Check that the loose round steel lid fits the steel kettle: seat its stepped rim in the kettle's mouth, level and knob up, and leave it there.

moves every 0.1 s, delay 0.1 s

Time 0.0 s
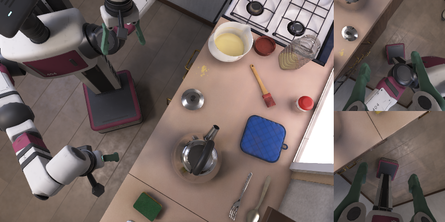C577 R446678247500600500404500474100e397642277 L469644331491596474410481461100e500627386

hold
R500498500 L500498500
R500494500e500494500 L500494500e500494500
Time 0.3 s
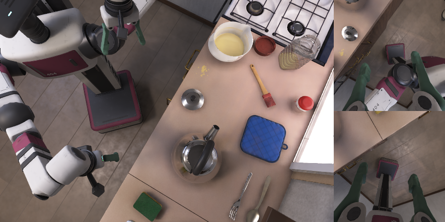C577 R446678247500600500404500474100e397642277 L469644331491596474410481461100e500627386

R499487500e500491498 L499488501e501488499
R499482500e500483499 L499482500e501482500
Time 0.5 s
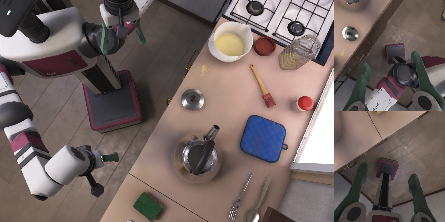C577 R446675247500600500404500474100e397640277 L469642331491596474410481461100e499626386

R500478500e500474503 L499478500e498478501
R500474500e500467506 L500474500e494475503
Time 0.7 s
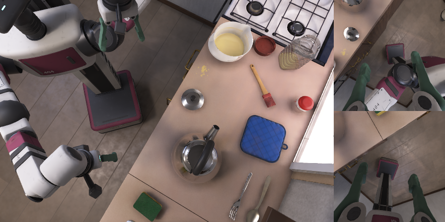C577 R446671247500600500404500474100e397636277 L469637331491596474410481461100e499622386

R500474500e500470505 L500474500e495476502
R500478500e500478501 L499478501e499479500
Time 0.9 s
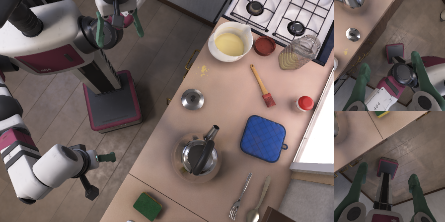C577 R446665247500600500403500474100e397629278 L469631331491596474410481461100e498616387

R501478500e500479500 L500479500e500479500
R501479499e500479500 L501479499e500479500
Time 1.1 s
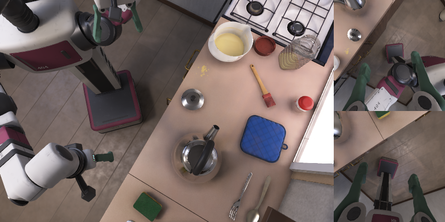C577 R446660247500600500404500474100e397624278 L468627332491596474410481461100e498611387

R500479499e500480500 L500479499e501479500
R500478500e500479500 L499478500e500479500
